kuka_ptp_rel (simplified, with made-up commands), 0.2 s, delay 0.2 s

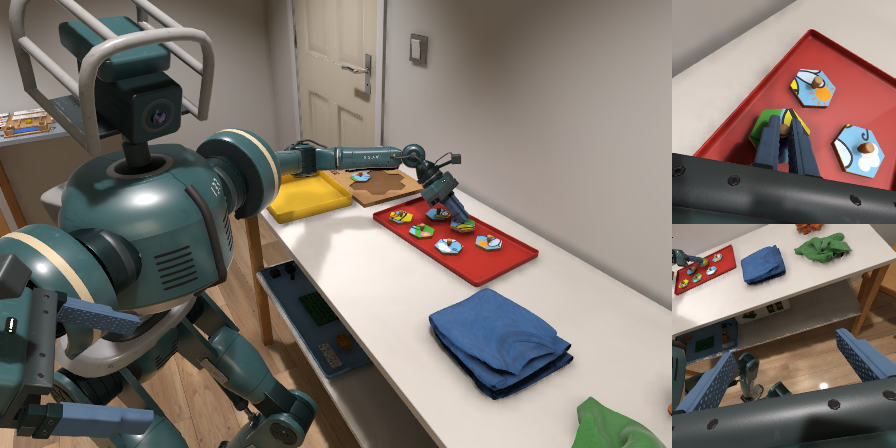R joints 6 76 49 127 -55 92 0, 302 -291 1080, 45 63 -63, 77 -63 -9, 110. L joints -30 69 37 83 -83 52 -35, 443 619 804, 73 -10 -67, -13 -99 1, 11. Torso joints 254. Base. Camera 618 -479 1409, -39 77 -50, 90 44 -3

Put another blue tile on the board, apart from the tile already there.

L: PTP_REL {A1 -4.19, A2 -3.19, A3 5.62, A4 7.73, A5 -13.99, A6 0.95, A7 18.85}
L: GRIP(0.0)
